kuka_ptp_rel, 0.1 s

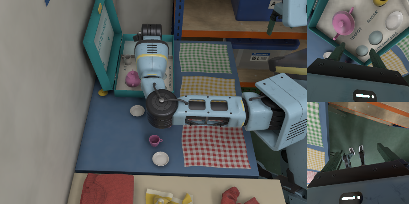R joints 142 36 -85 108 -74 99 -106, 478 -140 166, 0 0 -100, 0 -100 0, 110. L joints 120 68 -72 94 87 -97 27, 541 450 84, 8 0 -100, 3 -100 1, 74. Torso joints 253. Base. Camera -296 833 948, 60 -28 -75, -43 -90 0

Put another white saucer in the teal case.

L: PTP_REL {A1 -0.69, A2 2.91, A3 0.44, A4 1.27, A5 0.62, A6 0.26, A7 -0.65}
